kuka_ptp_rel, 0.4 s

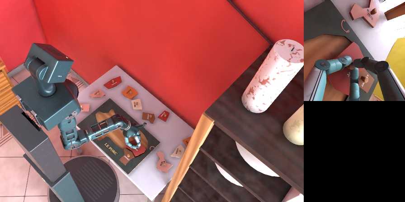R joints 21 -12 109 -8 -61 128, 334 -209 55, -10 -63 -77, -91 -24 32, 9, tips 0 -15 152, 6 3 148, -14 8 152. Torso joints 765. Base. Camera -202 -645 1736, 42 30 -86, 68 -73 8

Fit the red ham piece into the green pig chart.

PTP_REL {A1 -0.67, A2 -0.21, A3 -1.94, A4 -1.67, A5 2.44, A6 1.11}
GRIP(0.0)
